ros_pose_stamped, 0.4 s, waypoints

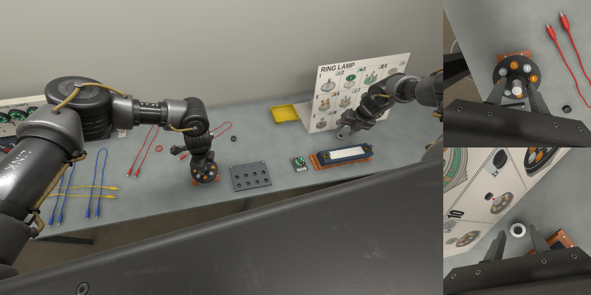R 444 -689 841, 7 -5 -100, -56 -83 0, 48. L 424 -28 876, 0 0 -100, 89 -45 0, 45. Base. Head -15 60. Camera 115 -18 1544, 48 -13 -87, -26 -97 0
right_pose: {position: {x: 0.4440, y: -0.6888, z: 0.8409}, orientation: {x: 0.955, y: -0.292, z: 0.042, w: 0.011}}
right_gripper: {position: 0.0479}
left_pose: {position: {x: 0.4243, y: -0.0276, z: 0.8757}, orientation: {x: 0.851, y: 0.524, z: -0.001, w: 0.001}}
left_gripper: {position: 0.0446}
base: {forward: 0.0000, left: 0.0000, turn_left: 0.000}
head: {pan: -0.263, tilt: 1.046}

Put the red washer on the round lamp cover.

right_pose: {position: {x: 0.4439, y: -0.6887, z: 0.8410}, orientation: {x: 0.955, y: -0.292, z: 0.043, w: 0.011}}
left_pose: {position: {x: 0.5338, y: 0.0838, z: 0.8663}, orientation: {x: 0.870, y: 0.492, z: -0.001, w: 0.000}}
base: {forward: 0.0002, left: 0.0000, turn_left: 0.000}
